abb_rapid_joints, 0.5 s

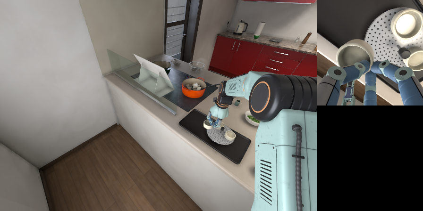R joints 10 40 81 1 54 109, 573 -100 119, 0 0 -100, -50 -87 0, 1, tips 0 -8 147, 6 6 146, -7 5 145. Torso joints 311. Base. Camera 54 213 719, 75 2 -66, 3 -100 0
MoveAbsJ [10.0,40.1,81.3,1.4,53.7,109.3], vmax, fine, tool0;
g_MoveTo 1.3;
Set_thumb [0.0,-8.4,147.4];
Set_index [6.3,5.6,145.9];
Set_middle [-7.3,5.4,145.3];
Set_torso [311.1];
Set_base [0.0,0.0,0.0];

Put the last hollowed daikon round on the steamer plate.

MoveAbsJ [15.3,37.1,87.2,1.8,51.2,107.5], vmax, fine, tool0;
g_MoveTo 0.0;
Set_thumb [0.0,2.6,141.3];
Set_index [1.3,-4.4,140.9];
Set_middle [-2.3,-2.6,141.3];
Set_base [-0.2,-0.1,0.0];
